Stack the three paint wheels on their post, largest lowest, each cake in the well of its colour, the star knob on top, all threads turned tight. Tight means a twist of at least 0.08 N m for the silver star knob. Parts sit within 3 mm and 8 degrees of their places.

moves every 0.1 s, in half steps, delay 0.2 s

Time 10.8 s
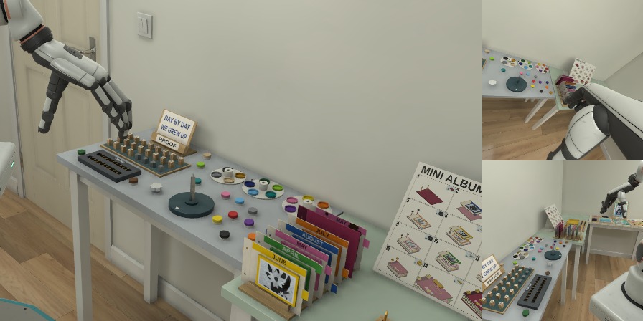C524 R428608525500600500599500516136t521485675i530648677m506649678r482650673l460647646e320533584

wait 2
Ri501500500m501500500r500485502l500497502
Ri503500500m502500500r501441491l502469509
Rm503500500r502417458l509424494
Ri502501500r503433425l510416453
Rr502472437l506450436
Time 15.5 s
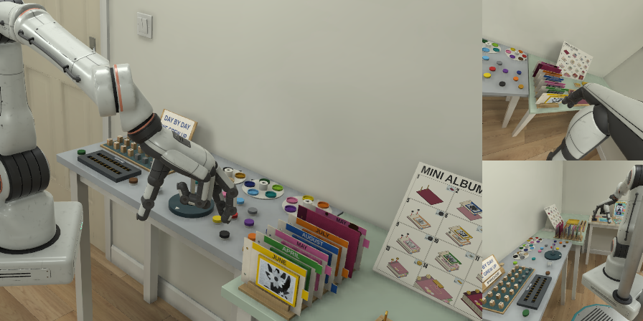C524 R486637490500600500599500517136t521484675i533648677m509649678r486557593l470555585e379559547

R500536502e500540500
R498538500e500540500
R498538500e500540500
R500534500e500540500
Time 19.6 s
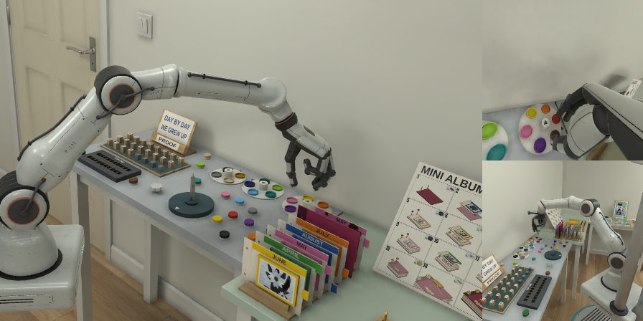C524 R566674613499600499600501500043t521535677i534599678m509599678r486557594l470555584e438601568

R502528500
R500508498
hold
R498498496
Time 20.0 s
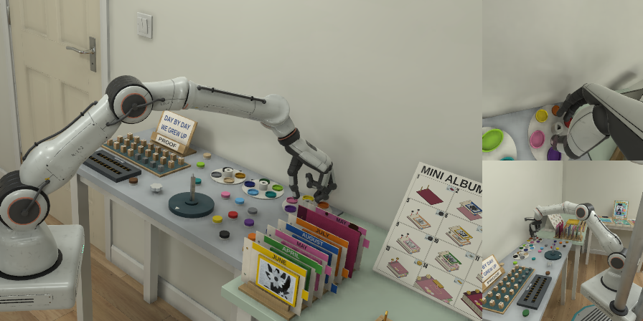C524 R569686618499600500600501499043t521535677i534599678m509599678r486557594l470555584e443607571

R498500496t500504500i500496500m500497500
R500508494t500507500i500494500m500495500
R502518492i500494500m500495500
R500518492t500506500i500494500m500495500
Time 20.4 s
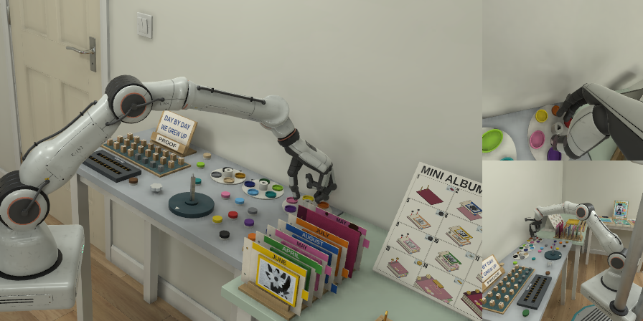C524 R569686618500600500600500499041t521535677i534598678m509598678r486557594l470555584e442606570

R500508496t500505500i500494500m500495500
Rt500505500i500494500m500495500
R498498498t500505500i500494500m500495500
Rt500505500i500493500m500495500
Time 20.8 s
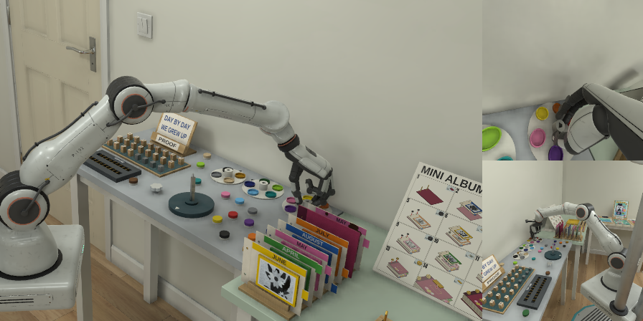C524 R569690617500600500600500499025t521544677i534589678m509591678r486557594l470555584e443607570

Rt500503499i499497499m500499499
Rt501509497i499496498m500497498r500500497l501501498
Rt501515495i498494497m500495497r500500496l501501496
Rt502516495i498493497m500494497r500500496
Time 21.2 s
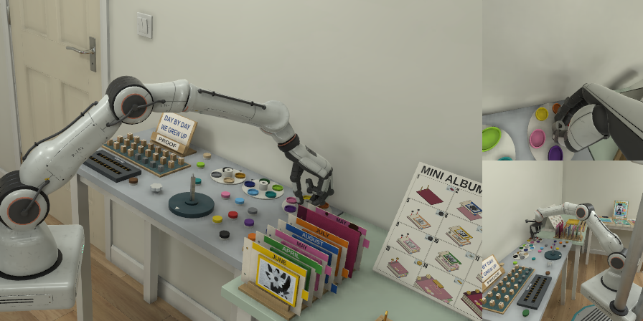C524 R569690617500600500600500499019t521546678i534584679m509587678r486557594l470555584e443607570

R496496496i498491497m500493497r500500496l501501496
Rm500493498r500500496l501501496
Rr500501496
Rt501515496r500501496l500501497
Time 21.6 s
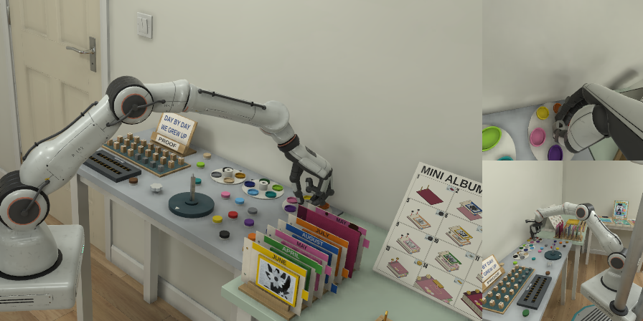C524 R569690617500600500600500499017t522548676i534585678m509587677r486557589l470556580e443607570

hold
R496486498r500501496l500501497
R490468499500504500500
R472450496500510500500r499501497l500501497
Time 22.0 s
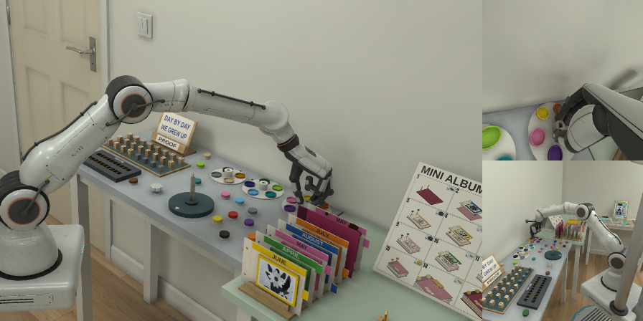C524 R569690616500600500600500499017t522548677i534585678m509587678r486558584l470558576e443606570

R447438493500518500500
R425438490500524500500r499502499l500501499
R411446489500530500500
R405458490498534502500
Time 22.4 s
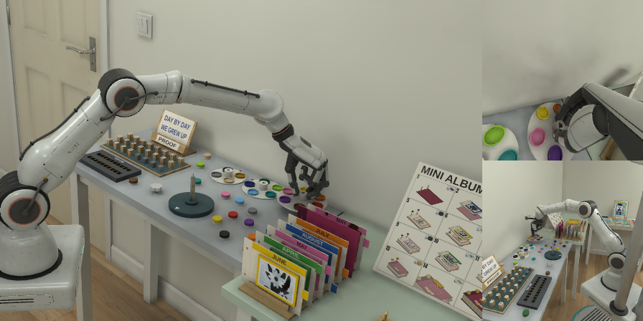C524 R563681616500600500600500492017t522548677i534585678m509587678r486559580l469559572e437601569

R401462488498536502500
R401466488498534502500
R399468488498534502500
R399468488498534504500
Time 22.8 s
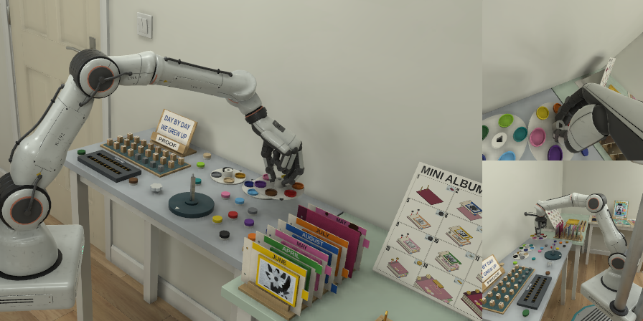C524 R543671614501600501595499468017t522548677i534585678m509587678r485560580l469560572e421590566

R399468488498534504500
R399468488498536504500
R397468488498536504500
R399468488498536504500
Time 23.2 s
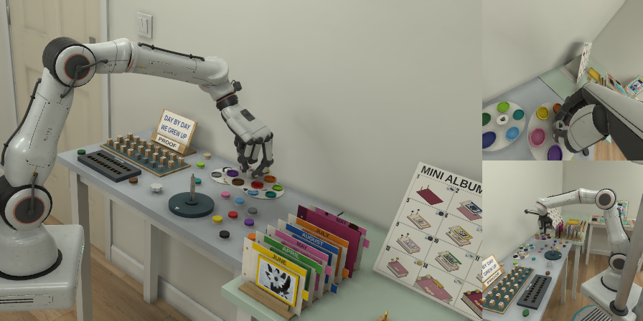C524 R521664611502600501583499444017t522548677i534585678m509587678r485560580l469560572e408584563

R399470488498536504500
R399480488498534506500
R401492488498534504500
R419510489498528504500
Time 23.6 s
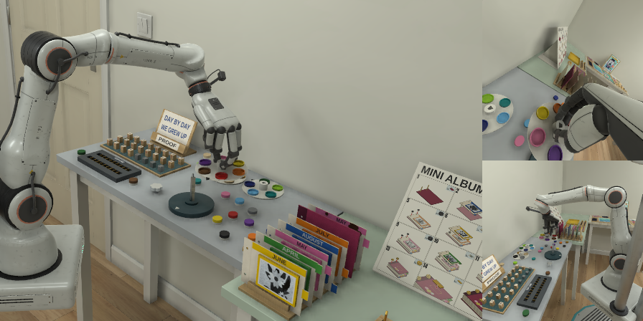C524 R499657608502600501565499424017t522548677i534585678m509587678r485560580l469560572e398580559

R447526493498518504500
R476528495498510506500
R490516497
hold
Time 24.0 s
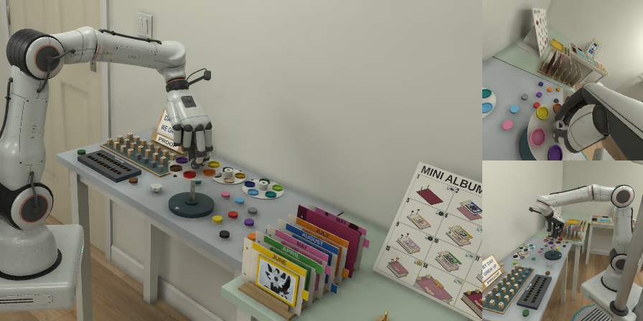C524 R482659606502600500548499412017t522548677i534585678m509587678r485560580l469560572e394579556

hold
hold
R502500500
R504500504500500502500
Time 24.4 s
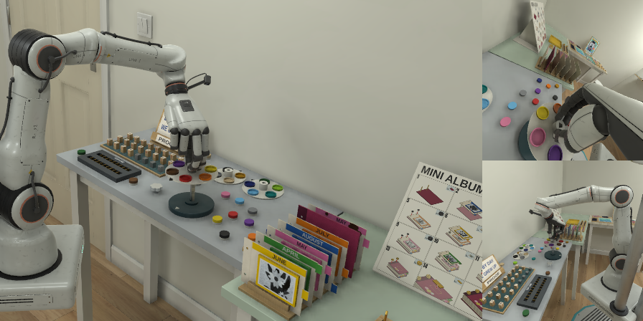C524 R481661606500600500547500412017t522548677i534585678m509587678r485560580l469560572e394579557

R504500504
R504502502
R502508500t500515496i499492498r500501499
R500512498
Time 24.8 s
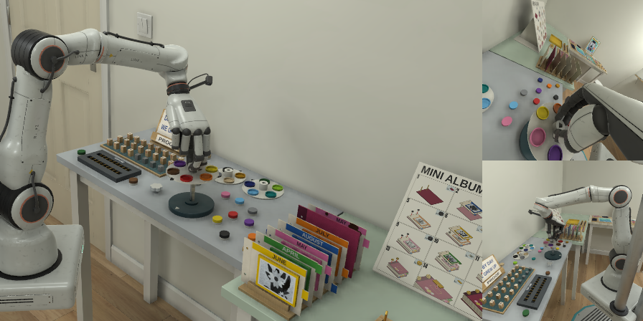C524 R482661607499600500547500412017t522548677i534585678m509587678r485560580l469560572e395580558

R498514496
R500512498
R500508498
R498506498
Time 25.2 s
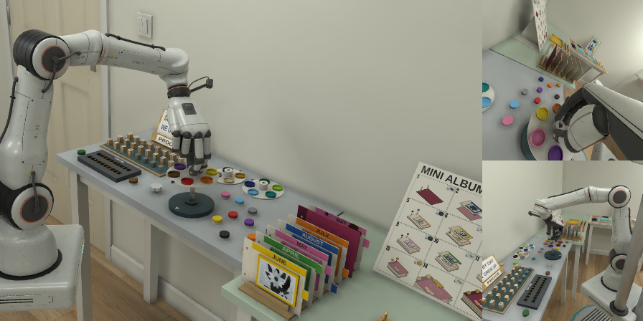C524 R482664607499600499547500412017t521548677i534585678m509587678r486561579l469560572e396580558

R498504498
hold
hold
hold
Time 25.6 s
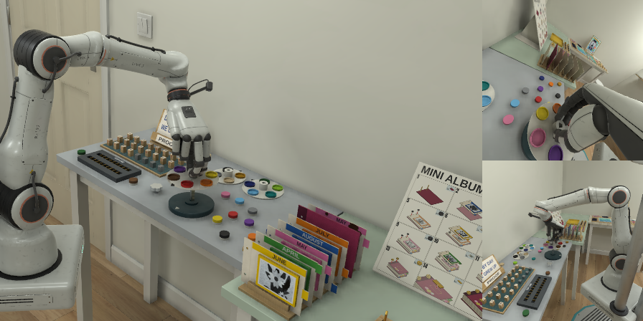C524 R482666607499600500547500412017t521548677i534585678m509587678r486561579l469560572e396580559

R500520498
R500546498
R500564498
R498564498
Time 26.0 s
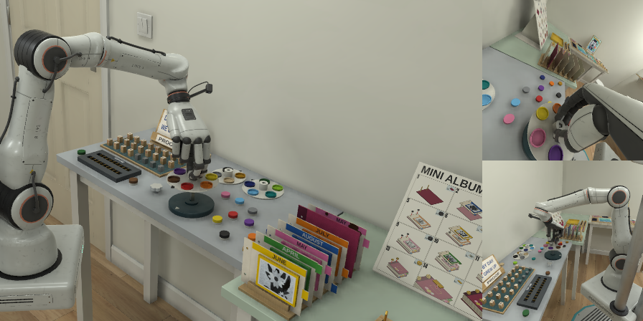C524 R482670607499600500547500412017t521548677i534585678m509587678r486561579l469560572e396580559

R498556498
R498540498
R500520498
hold
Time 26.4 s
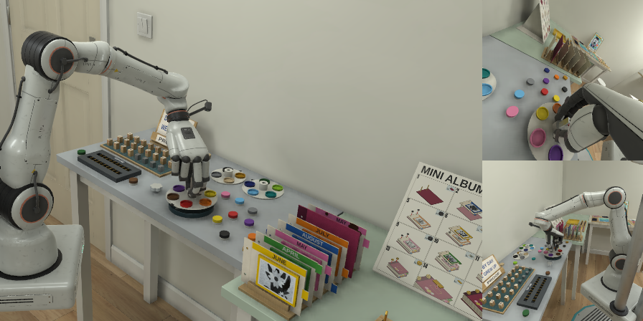C524 R482683607499600499547500412017t521548677i534585678m509587678r486561579l469560572e399581562

R500498498t502515496m499492497
hold
Rt502511497i499494498m500494498
Rt500504499i500498499m501498499
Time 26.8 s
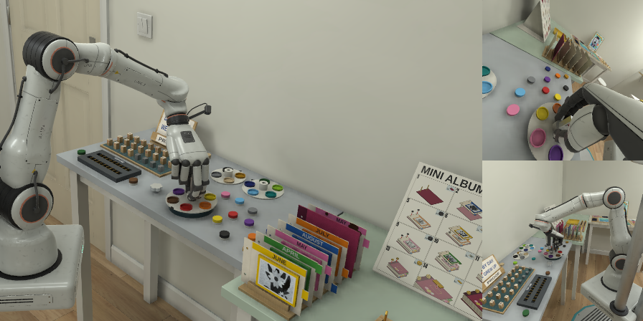C524 R482684607499600499547500412017t521548677i534585678m508587678r486561579l469560572e400581563

R500496498t499500500i500501500m501501500
Rt499499500i500501500m500502500
R500492498t500498500i500502500m500502500
R498470498t500498500i500502500m500502500
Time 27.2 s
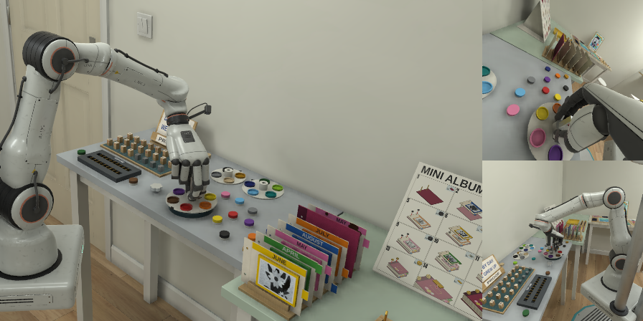C524 R482684607499600500547500412020t521546677i535586678m509589678r486561579l469560572e400581563

R496442500500502500500t500495500i499506500m500505500r500499502l500499502
R490416503500504500500t500490500i499511500m500510500l500500504
R483406509500508500500m500507500r500497508l501498504
R461420522500518500500m500503500r500498506l501497507
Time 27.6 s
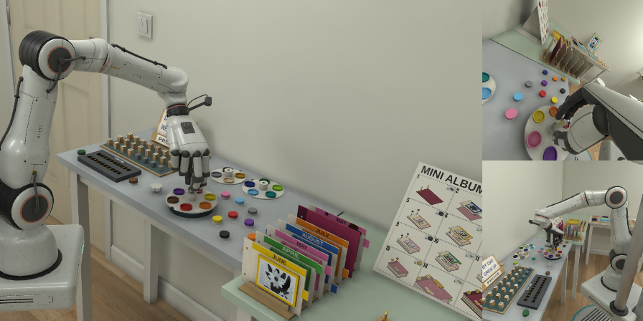C524 R482675608499600500546500411029t521542677i534591678m509593678r486560581l468559573e398581561

R440450538500526500500l501498505
R425496549498532500500r500500503l500501504
R417532553498538502500r500500503l501500502
R417550553500538502500r500500503l501500502
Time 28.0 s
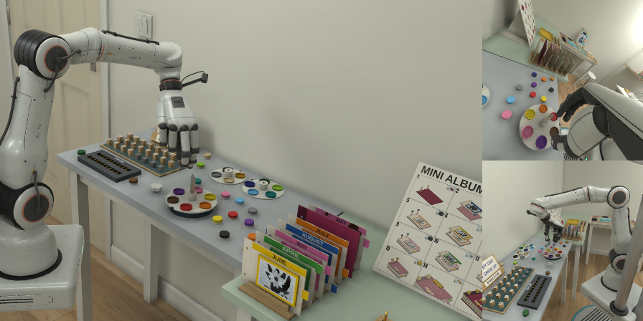C524 R472661614500600500532500405042t521535677i534599678m509599678r486558587l469557580e396580561

R417552553502536502500r500500503
R415552551502538502500r500500503l500499502
R415552553500538502500
R419552551500536502500r500500502
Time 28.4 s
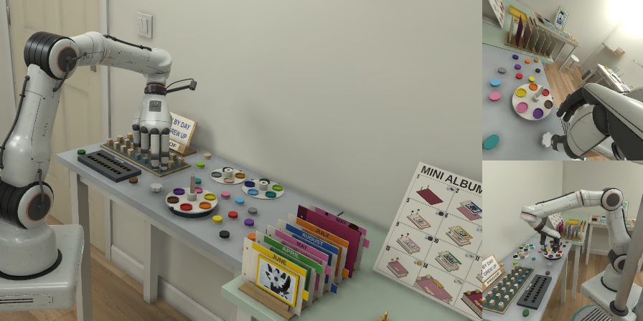C524 R454671626501600500504500400042t521535677i534599678m509598678r486558592l470557583e398583570

R425554545502532502500l501500501
R442550534504524502500
R463544520504516504500
R482526507502508504500
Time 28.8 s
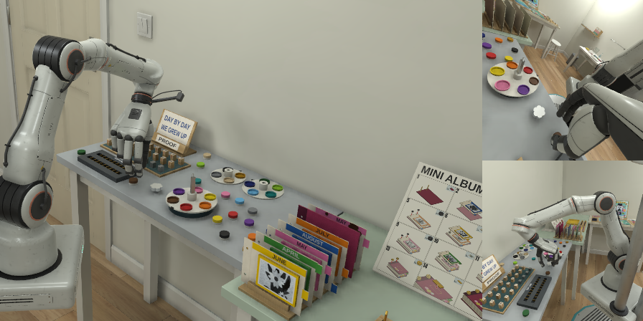C524 R437683636501600499478499402042t521535677i534599678m509598678r486557594l470556585e399587580

hold
hold
hold
R500514498t501505500i500496500m500497500
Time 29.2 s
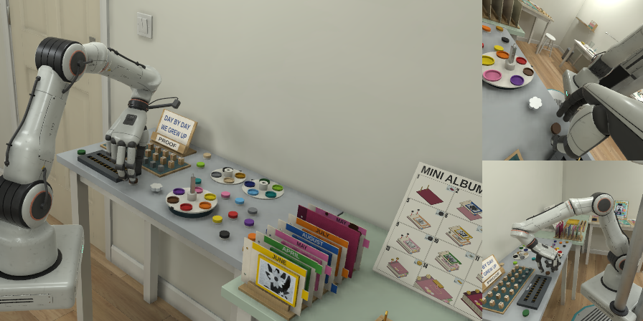C524 R434688638500600499473500404042t521535677i534599678m509598678r486558594l470556585e399589583

R500526498t501507500i500493500m500494500
R500522498i500493500m500494500
R500510498t500506500i500493500m500494500
Rt500505500i500493500m500494500
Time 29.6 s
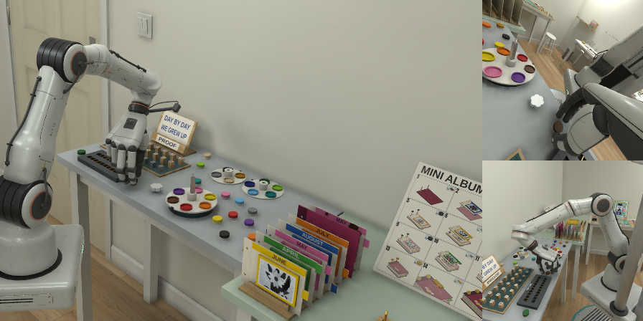C524 R434691638500600500474500404032t522540677i534593679m509594678r486558594l470556585e400589583

Rt500505500i500493500m500494500
Rt500501499i500498499m500494499
Rt500504499i500497499m500499499
Rt500508498i499496499m500498499r500500498l500500498
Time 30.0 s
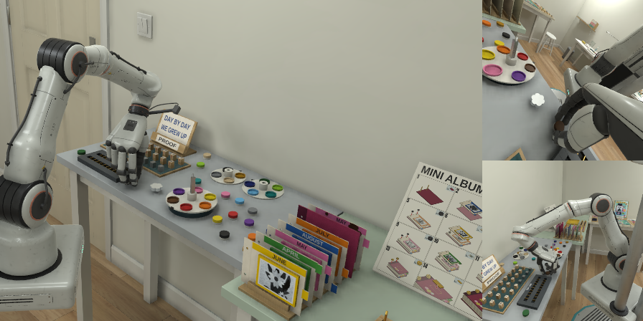C524 R434692638500600500474500404022t521544678i534586679m509587679r486558594l470556585e400589584

Rt500509498r500500496l500500496
Ri499496499r500500496l501500496
Rt501507498r500500496l501501496
Rr500500496l501501496
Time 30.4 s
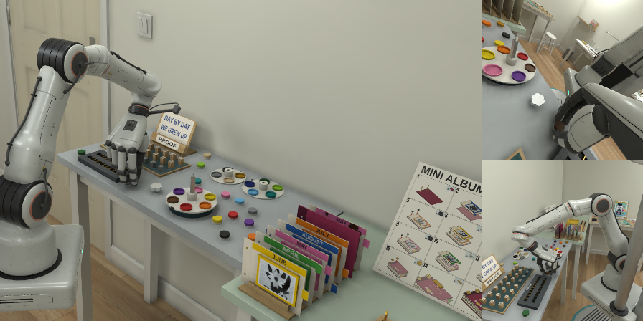C524 R434692638500600500474500404021t521545677i534586679m509587678r486557591l470556582e400589584

hold
Rm500497498r500501496l500501497
Ri499495498l500501497
R506488494t502508498r500501497
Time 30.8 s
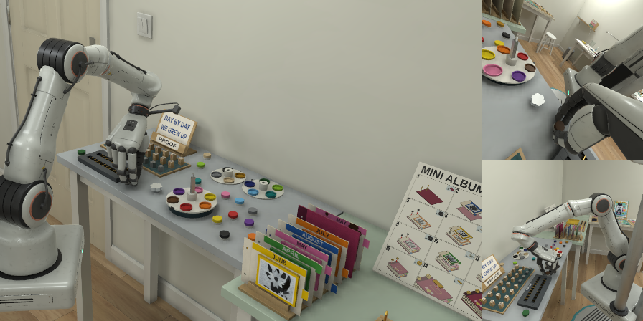C524 R434692638500600500474500404021t521545677i534586679m509587678r486557586l470557578e400589584

R511472487500496500500r499502498
R526462472500492500500r499502498l500501499
R545458451500488500500m499497499r499502498l500501499
R558462436500484500500t501509498m499496499r500501498l500501498
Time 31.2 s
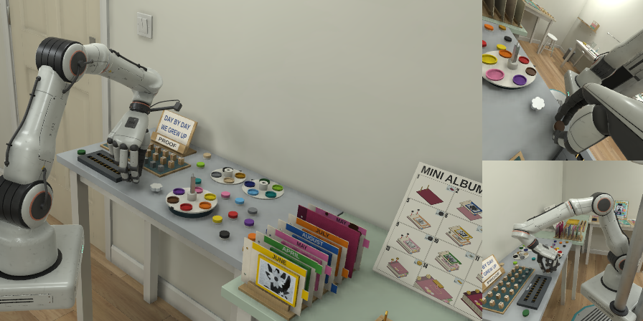C524 R436688636500600500476500403020t521545677i534586678m509587678r486559583l470558575e400588582

R566468428500480500500r500501498
R570474426498480500500m500497499r500501498
R572478424498480498500
R570484424498480498500
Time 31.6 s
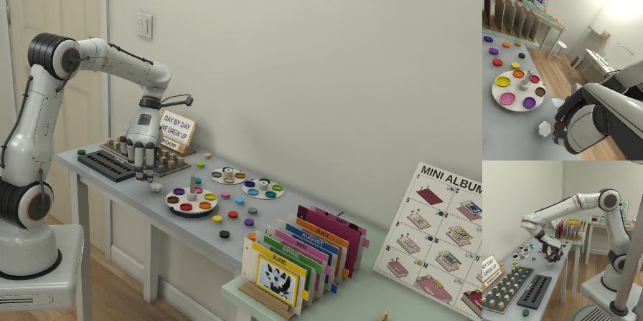C524 R449681623499600501489501401020t522545677i534586678m508587678r486561580l469559573e399584572

R570490424498480498500
R558502436498482498500
R541516455498488498500
R523518475498494496500
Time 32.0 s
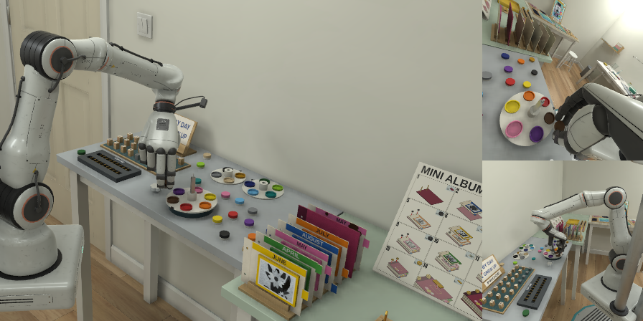C524 R465678607499600501504501400020t522545677i534586678m509587678r486561580l469559573e398581563

R509510489
R500502496
hold
hold
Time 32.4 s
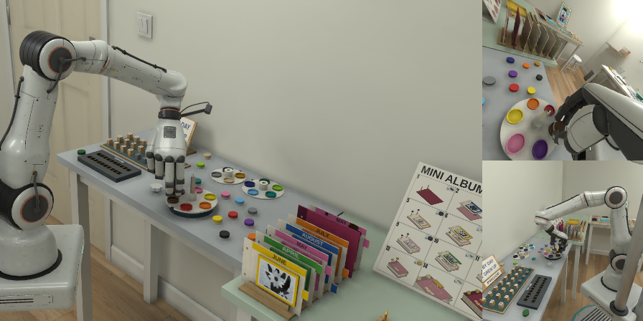C524 R469681603500600501508501400020t522545677i534586678m509587678r486561580l469559573e398581562

R500506500
R500512500
R498514498
R498512498
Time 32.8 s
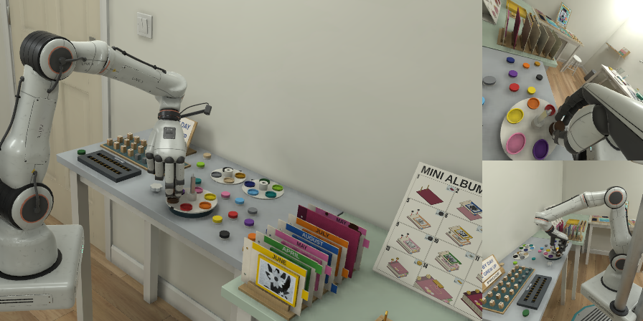C524 R469682603500600500508500400020t522545677i534586678m509587678r486561580l469559573e398581562

R500510498
R500506498
R498502500
R498500502
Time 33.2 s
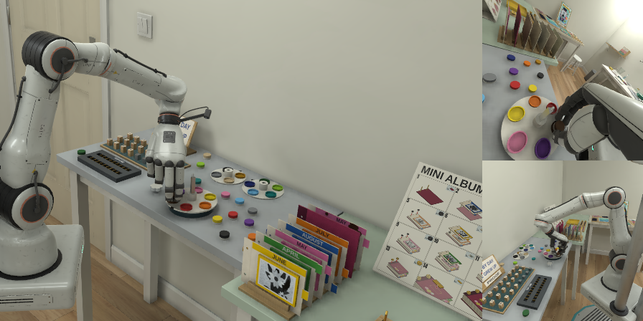C524 R469685603500600500508500400020t522545677i534586678m509587678r486561580l469559573e399581563

hold
hold
hold
Rt500504499i500497499m500498499
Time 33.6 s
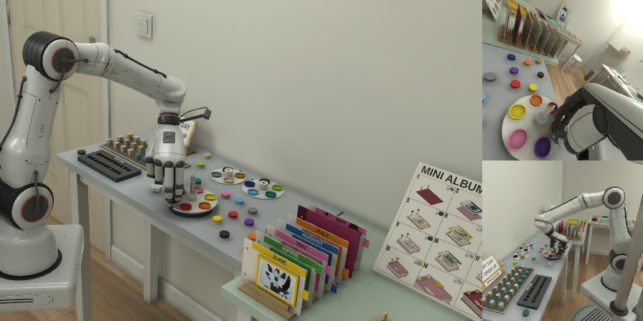C524 R469685603500600500508500400020t522545677i534586678m509587678r486561580l469559573e399582563

R500496498t501500500i500499500m500499500
Rt500499500i500501500m500501500
R500492498t500499500i500502500m500502500
R500474498t500498500i500503500m500503500
R502452498t500497500i500503500m500503500
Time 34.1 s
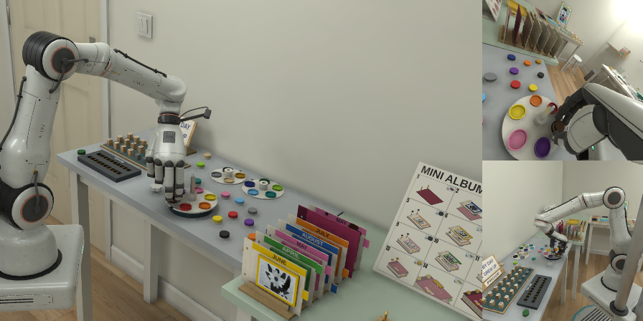C524 R469685603500600500508500400023t522543677i534587678m509588678r486561580l469559573e399582563

R508430496t500493500i500509500m500508500r500499502l501498503
R520416493t500493500i500509500m500508500r500497509l500498504
R539420490r500499507l501497508
R559434486r500499503
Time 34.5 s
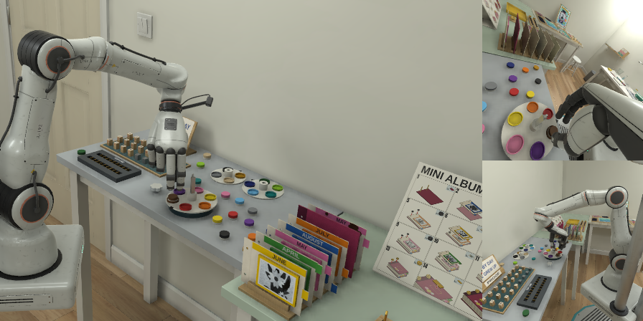C524 R471673603500600501508501400035t522538677i534594678m509595678r486560582l469558574e398581561

R577468483r500500503l500500504
R589502481498500500500l500500503
R593528478r500500503
R589542479r500500503l501500502
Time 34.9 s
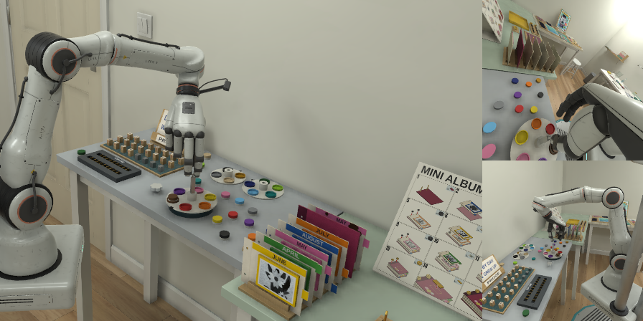C524 R484662601500600501508501400042t521535677i534598678m509598678r486558589l469556582e401582562

R583552481l501500502
R577558483r500499502
R565566484
R549568487r500499501
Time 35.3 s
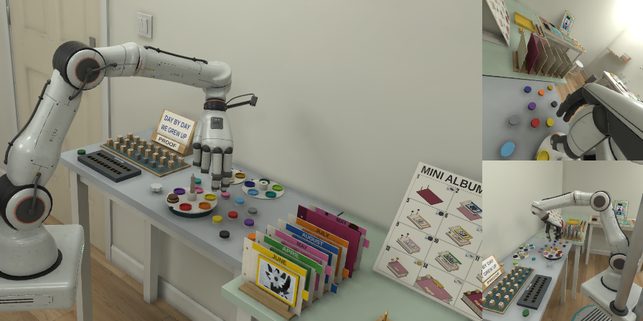C524 R504671597499600500508500400042t521535677i534598678m509598678r486558592l470556585e414587568

R530562492
R514548495
R504526496
hold
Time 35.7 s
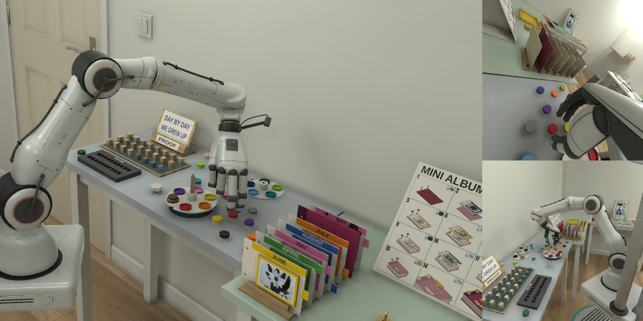C524 R513685595499600499508500400042t521535677i534598678m509598678r486557593l470556585e423593572

hold
hold
R498514498t500504500i499496500m500497500
R498526498t500506500i499493500m500495500
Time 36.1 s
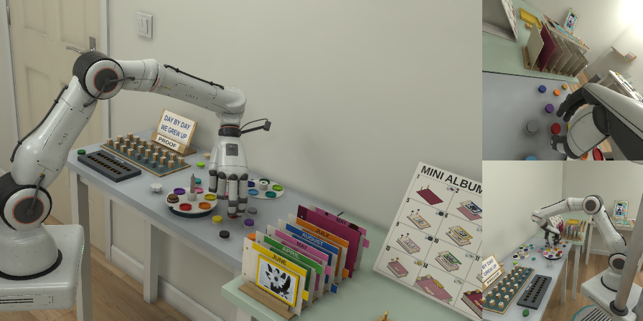C524 R514687595500600500508500400042t521535677i534598678m509598678r486557593l470556585e424593572

R498524498t500506500m500495500
R498510498t500505500i500493500m500495500
Rt500505500i500494500m500495500
Rt500505500i500493500m500495500
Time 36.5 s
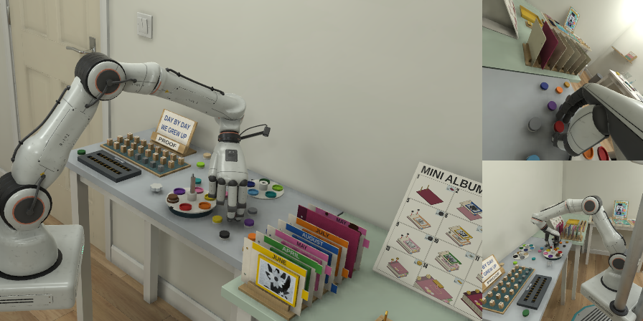C524 R513692595500600500508500400030t522541677i533592678m509593678r486557593l470556585e425594573

Rt500505500i500493500m500495500
Rt500500499i500499499m500495500
R496496498500498500500t500503499i500496499m500499500
R488480499500496500500t500508498i500495499m500499499r500500499l500500499
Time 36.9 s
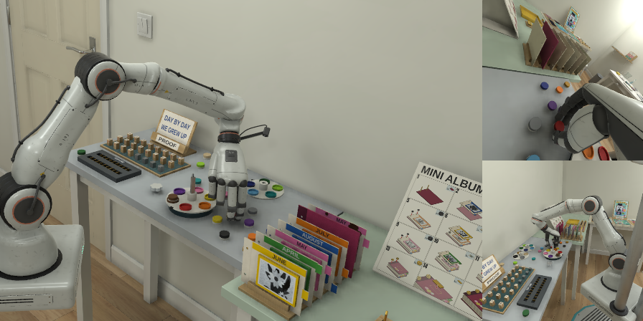C524 R513692595500600500508500400021t521544678i534585679m509587678r486557593l470556585e425594573

R476460497502494500500t501510498r500500496l501500496
R456440497502492500500t501508498i499495498m500498498r500500496
R440428496500488500500r500500496l501501496
R428422496498484500500t502508498i498494498m500497499r500500496l501501496
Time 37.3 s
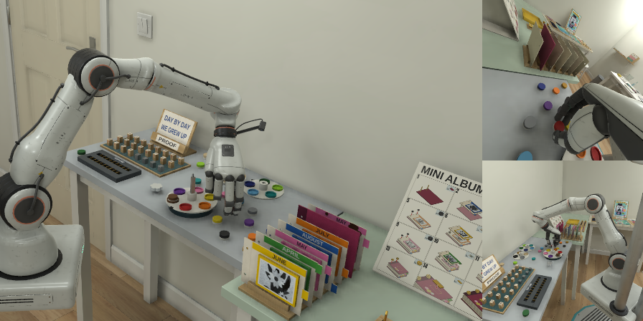C524 R510687595500600500511500401020t521545677i535585679m509587678r486557591l470556582e422591571

R422426495498482502500t502509498r500501496
R414436495500482502500m500497499r500501496l500501497
R412456495500482502500r500501496l500501497
R424508495498484502500i499493498r499501496l500501497
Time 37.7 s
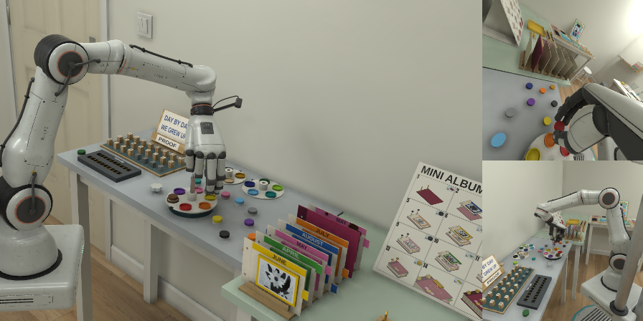C524 R494671594501600500524500403020t521545677i534585679m509587678r486557586l470557578e406583562

R446558495498490502500m500497499l500501497
R472572498500494502500r499502498l500501497
R490554499
R498528498r500502498l500501499
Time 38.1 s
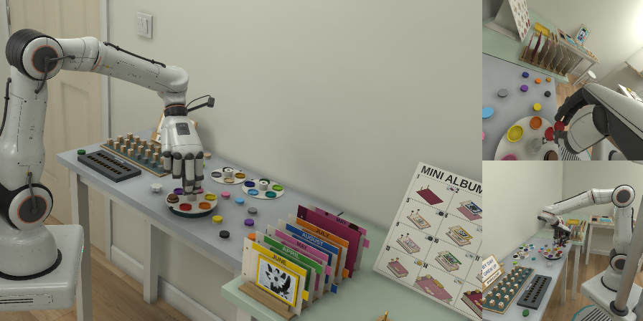C524 R479676593500600500533500406020t521545677i534585679m509587678r486558581l469559574e394579554

hold
hold
R498498498
hold
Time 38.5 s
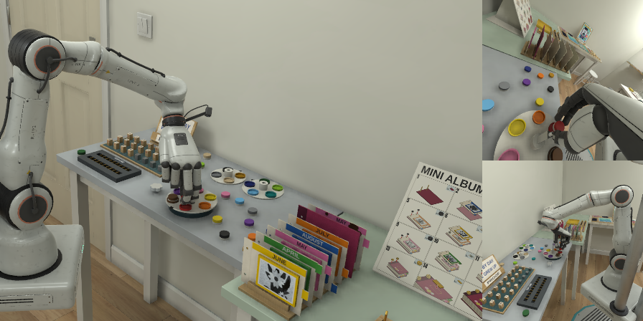C524 R479681593500600500534500406020t521545677i534585679m509587678r486560580l469560572e394579555

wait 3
R500506498
R500512498
R500514498
R500514498
R500510498t503509498
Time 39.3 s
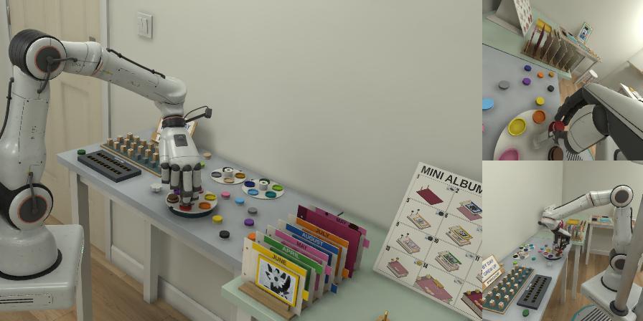C524 R479682593500600500534500406020t521545677i534585679m509587678r486561580l469560572e395579555

R500506498
R500502498
hold
hold
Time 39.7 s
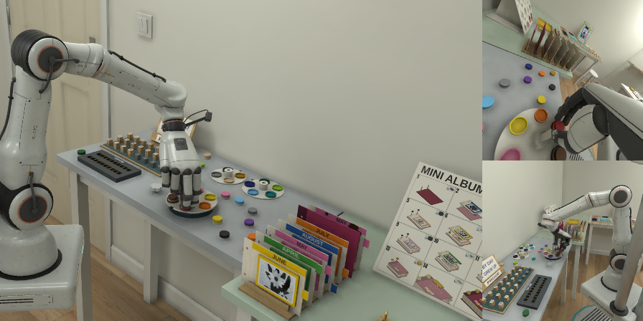C524 R479685593500600500534500406020t522545677i534585679m509586678r486561580l469560572e396580556

Rt501505499i499497499m500499500
R498496498t499500500i500499500m500499500
Rt500499500i500501500m500501500
R500492498t500498500i500502500m500502500
R502472498t501498500i500502500m500503500
